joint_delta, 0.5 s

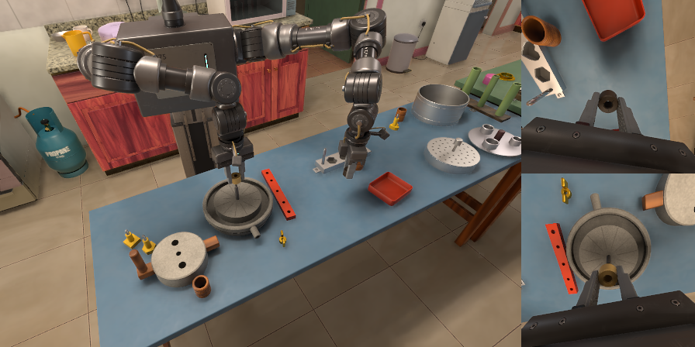R joints 109 -14 -108 84 -69 20 -2, 461 91 156, 0 0 -100, 20 -98 0, 30. L joints 113 54 -127 97 -71 11 23, 505 452 126, 0 0 -100, 95 -31 0, 31. Torso joints 764. Base. Camera 1101 12 762, -71 17 -68, 26 97 -2

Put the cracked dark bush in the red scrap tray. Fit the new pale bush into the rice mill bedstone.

R494501496501504493500470 L468533466272504552158469 B500500500
